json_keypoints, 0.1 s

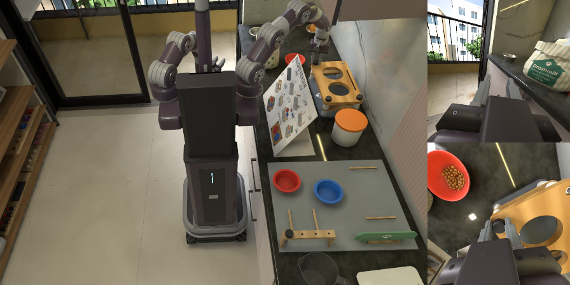R 363 -586 130, -1 0 -100, -31 -95 0, 28. L 530 -79 52, 88 -48 0, -48 -88 -1, 36. Base. Camera -1107 -27 1260, 64 1 -77, -4 -100 -4
{"right": {"points": [364.1, -585.9, 249.6, 370.9, -563.2, 129.5, 356.0, -609.2, 129.7]}, "left": {"points": [424.5, -20.6, 52.6, 516.0, -103.2, 52.1, 543.2, -53.8, 52.4]}, "base": [0.0, 0.0, 0.000]}

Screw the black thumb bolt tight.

{"right": {"points": [363.9, -583.7, 249.3, 370.6, -577.6, 129.2, 355.9, -591.5, 129.4]}, "left": {"points": [424.4, -20.2, 52.7, 515.9, -102.8, 52.3, 543.1, -53.4, 52.5]}, "base": [0.0, 0.1, 0.000]}
